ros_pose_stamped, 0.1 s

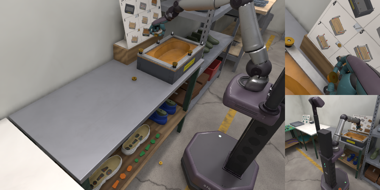R 695 -9 988, 0 0 -100, 96 27 0, 14, tips 17 26 106, 18 66 108, 7 45 65, -10 42 57, -22 41 52. Base. Camera 66 1066 1509, 42 -64 -64, -81 -59 7
pose: {position: {x: 0.6951, y: -0.0090, z: 0.9884}, orientation: {x: -0.603, y: -0.798, z: -0.002, w: 0.000}}
gripper: {position: 0.0142}
thumb: {thumb_x: 0.0171, thumb_y: 0.0265, thumb_z: 0.1062}
index: {index_x: 0.0175, index_y: 0.0664, index_z: 0.1081}
middle: {middle_x: 0.0067, middle_y: 0.0450, middle_z: 0.0649}
ring: {ring_x: -0.0103, ring_y: 0.0425, ring_z: 0.0573}
little: {little_x: -0.0218, little_y: 0.0414, little_z: 0.0524}
base: {forward: 0.0000, left: 0.0000, turn_left: 0.000}

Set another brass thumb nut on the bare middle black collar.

pose: {position: {x: 0.6945, y: -0.0265, z: 0.9857}, orientation: {x: -0.603, y: -0.797, z: -0.001, w: 0.000}}
gripper: {position: 0.0000}
thumb: {thumb_x: 0.0169, thumb_y: 0.0278, thumb_z: 0.1051}
index: {index_x: 0.0180, index_y: 0.0617, index_z: 0.1062}
middle: {middle_x: 0.0067, middle_y: 0.0444, middle_z: 0.0652}
ring: {ring_x: -0.0105, ring_y: 0.0427, ring_z: 0.0571}
little: {little_x: -0.0214, little_y: 0.0414, little_z: 0.0525}
base: {forward: 0.0000, left: -0.0001, turn_left: 0.000}
